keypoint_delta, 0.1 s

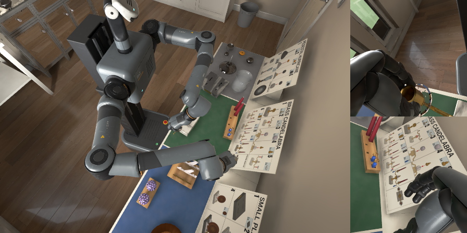R 204 775 158, 0 100 0, 89 0 45, 60, tips 16 8 124, 27 85 124, 6 85 125, -13 40 66. L 9 808 358, 3 100 6, 95 -5 29, 21, tips 17 -27 124, 25 -66 125, 6 -64 124, -14 -42 57. Base. Camera 996, 0 89 45, 100 0 0

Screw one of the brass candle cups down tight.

R500500500t500500500i500500500m500500500r500500500 L499500499489501490515500513t501488497i499507498m500505498r500501501 B500500500
